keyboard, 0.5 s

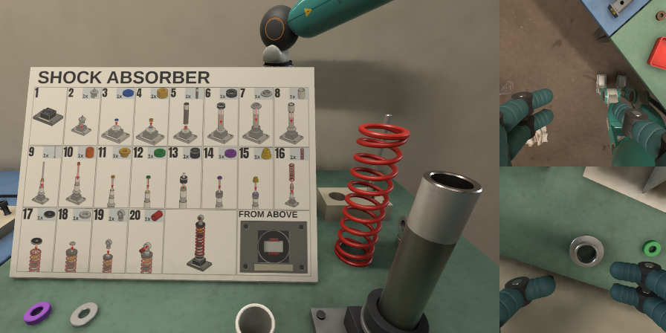R 57 183 501, 1 100 8, -92 4 -39, 48, tips 0 -33 130, 12 32 130, -12 32 131. L -361 -37 -161, 0 100 0, 70 0 72, 60, tips 0 39 145, 12 -38 146, -12 -38 146. Base. Head -46 25. Camera 274, 0 42 91, 100 0 0

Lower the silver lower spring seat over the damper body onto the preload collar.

R> f26 w2 e1
